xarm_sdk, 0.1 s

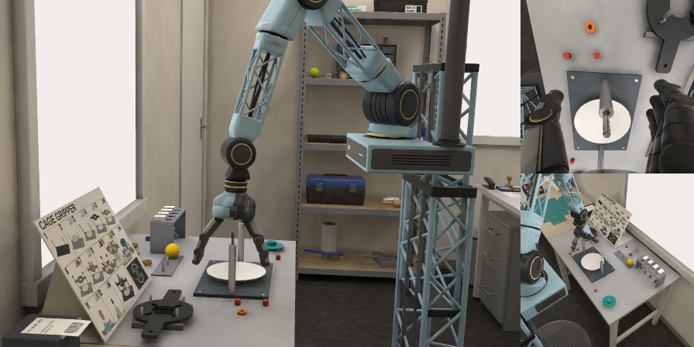R 541 324 107, 4 3 -100, 100 -7 4, 152, tips 0 -90 177, 30 88 178, 0 88 179, -30 89 178. Base. Camera 515 1873 574, -3 -99 -15, -100 2 3
arm.set_servo_cartesian([540.9, 323.5, 107.4, 177.9, -2.1, 85.9])
arm.set_gripper_position(850)
arm.move_thumb(0.0, -90.2, 176.5)
arm.move_index(30.3, 88.5, 178.4)
arm.move_middle(0.0, 88.4, 178.6)
arm.move_ring(-30.3, 88.6, 178.4)
base.move(0.0, 0.0, 0.0)

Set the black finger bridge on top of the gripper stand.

arm.set_servo_cartesian([542.7, 326.0, 141.5, 178.0, -2.0, 85.9])
arm.move_thumb(0.0, -87.7, 177.4)
arm.move_index(30.3, 87.3, 178.7)
arm.move_middle(0.0, 88.2, 178.6)
arm.move_ring(-30.3, 87.5, 178.8)
base.move(0.1, 0.0, 0.0)
